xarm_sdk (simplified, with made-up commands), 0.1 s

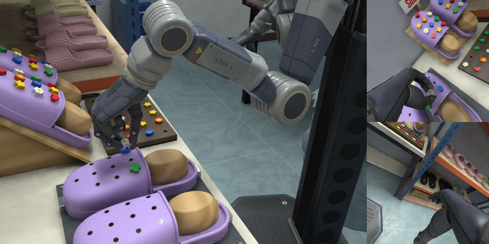R 139 -287 12, 0 0 -100, 100 0 0, 96, tips 15 -12 123, 21 106 124, 4 106 125, -13 107 122, -28 104 102. L 507 330 131, -14 -5 -99, -99 7 14, 13, tips 15 -33 125, 24 -61 126, 6 -60 126, -10 -43 56, -22 -42 51. Base. Camera 456 934 523, -8 -86 -51, -100 9 1
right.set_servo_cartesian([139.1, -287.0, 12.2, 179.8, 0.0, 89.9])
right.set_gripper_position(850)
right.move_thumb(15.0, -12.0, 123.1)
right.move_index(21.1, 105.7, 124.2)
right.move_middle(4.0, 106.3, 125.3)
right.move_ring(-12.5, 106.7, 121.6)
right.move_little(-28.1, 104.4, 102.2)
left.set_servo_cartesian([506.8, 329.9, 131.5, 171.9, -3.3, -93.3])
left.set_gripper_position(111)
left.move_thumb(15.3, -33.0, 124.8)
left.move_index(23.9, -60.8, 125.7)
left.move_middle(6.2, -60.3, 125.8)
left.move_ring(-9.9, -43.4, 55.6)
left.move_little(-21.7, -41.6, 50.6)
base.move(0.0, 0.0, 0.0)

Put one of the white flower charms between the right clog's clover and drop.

right.set_servo_cartesian([139.3, -287.3, 12.1, 179.9, 0.0, 89.9])
left.set_servo_cartesian([503.0, 335.2, 119.6, 171.4, -2.8, -90.8])
left.set_gripper_position(0)
left.move_thumb(16.1, -44.3, 121.7)
left.move_index(22.8, -55.6, 124.4)
left.move_middle(6.0, -54.2, 123.5)
left.move_ring(-10.1, -43.7, 55.4)
left.move_little(-21.2, -41.6, 50.6)
base.move(-0.1, 0.0, 0.0)
